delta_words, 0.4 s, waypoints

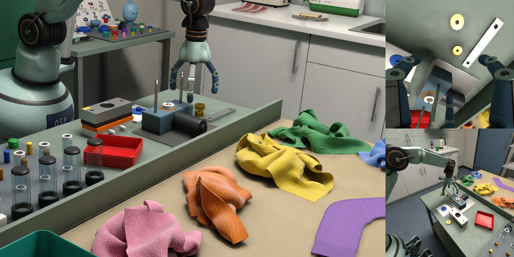R 31 483 1557, 0 100 -1, 81 -1 -58, 122, tips 0 -69 147, 60 35 147, -60 35 147. Base. Camera 570, 2 36 93, 100 -6 0

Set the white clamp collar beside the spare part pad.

R left 53 up 10 near 71 tipaway 0 close 28t500510499i484491499m516491499 B500500500
